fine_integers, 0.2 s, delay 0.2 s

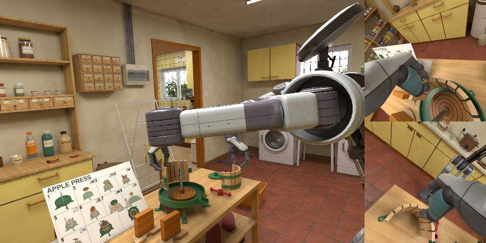R 603 -156 163, 11 2 -99, -97 -20 -12, 32, tips 21 32 153, 34 84 155, 9 84 155. L 744 330 230, -12 -14 -98, -66 -73 18, 4, tips 22 -44 153, 32 -68 155, 9 -69 154. Camera -216 1003 628, 75 -65 -14, -66 -75 -5
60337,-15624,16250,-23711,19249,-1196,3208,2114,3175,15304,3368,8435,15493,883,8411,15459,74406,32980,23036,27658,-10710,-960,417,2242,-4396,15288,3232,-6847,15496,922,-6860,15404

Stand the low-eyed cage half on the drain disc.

60298,-15658,16256,-23711,19247,-1196,3199,2087,3129,15318,3364,8429,15494,880,8404,15463,74198,32948,20765,27639,-10594,-292,0,2467,-7695,13801,2982,-5101,14778,783,-5528,14768
